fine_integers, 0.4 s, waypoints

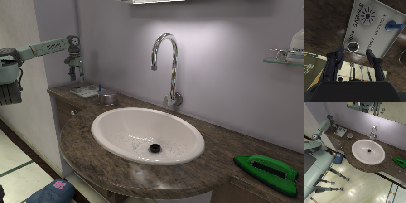R 705 322 937, 0 -1 -100, 31 -95 1, 62. Base. Camera 66 -848 1269, 73 58 -36, 64 -77 4
70477,32223,93669,30904,4939,-60,6243,0,0,0

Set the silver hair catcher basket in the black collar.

70551,33338,93669,30985,4955,18,6242,2,8,1
